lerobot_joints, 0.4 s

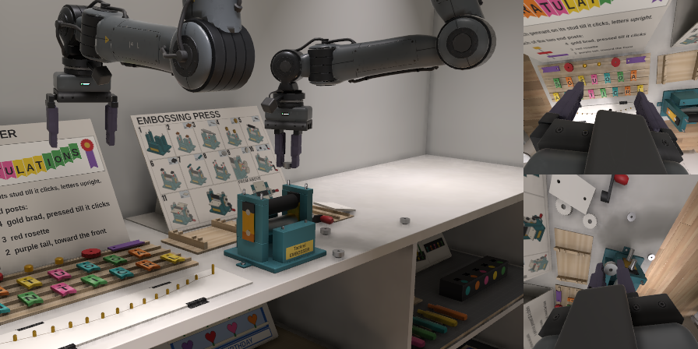R joints -26 9 -16 115 -11 -87 93, 255 -167 178, 1 0 -100, -90 -44 0, 24. L joints -9 0 1 112 -2 -97 -15, 400 246 253, 10 0 -99, -29 -96 -3, 94. Torso joints 786. Base. Camera -635 790 413, 70 -69 -20, -70 -71 1
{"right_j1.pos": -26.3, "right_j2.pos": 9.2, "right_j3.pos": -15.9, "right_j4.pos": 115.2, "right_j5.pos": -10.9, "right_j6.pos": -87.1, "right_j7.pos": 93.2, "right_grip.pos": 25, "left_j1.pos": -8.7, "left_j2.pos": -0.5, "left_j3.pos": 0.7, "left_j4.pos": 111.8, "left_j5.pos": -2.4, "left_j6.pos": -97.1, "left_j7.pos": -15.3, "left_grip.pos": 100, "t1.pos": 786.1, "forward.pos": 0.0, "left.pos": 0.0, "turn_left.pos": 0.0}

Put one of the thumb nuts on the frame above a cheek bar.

{"right_j1.pos": -25.1, "right_j2.pos": 8.5, "right_j3.pos": -16.6, "right_j4.pos": 116.1, "right_j5.pos": -34.0, "right_j6.pos": -89.9, "right_j7.pos": 70.6, "right_grip.pos": 0, "left_j1.pos": -8.7, "left_j2.pos": -0.4, "left_j3.pos": 0.7, "left_j4.pos": 111.9, "left_j5.pos": -2.4, "left_j6.pos": -97.2, "left_j7.pos": -15.2, "left_grip.pos": 100, "t1.pos": 785.5, "forward.pos": 0.0, "left.pos": 0.2, "turn_left.pos": 0.0}
